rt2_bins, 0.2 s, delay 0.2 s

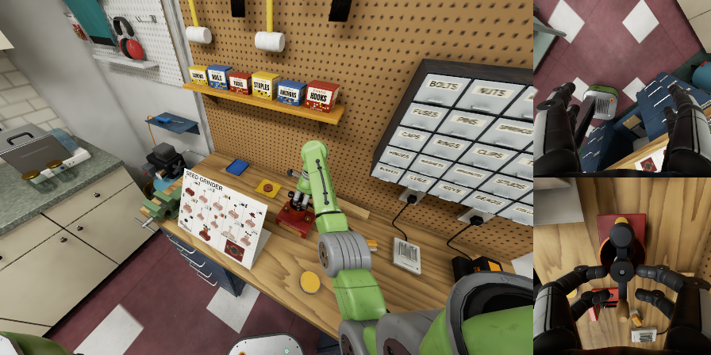R 574 -212 190, 0 0 -100, 79 -61 0, 34, tips 19 -25 130, 18 25 131, -18 25 130, -18 -25 131. L 180 668 257, 0 0 -100, 99 15 0, 126, tips 18 74 147, 18 -74 147, -18 -74 147, -18 74 147. Base. Head -6 44. Camera 114 -6 798, 71 -7 -70, -10 -99 0

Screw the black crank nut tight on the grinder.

0 129 127 128 129 128 154 186 128 128 128 128 128 128 128 128 128 128 128 128 128 128 128 128 128 128 0 128 128 128 128 128 128 128 128 128 128 128 128 128 128 128 128 128
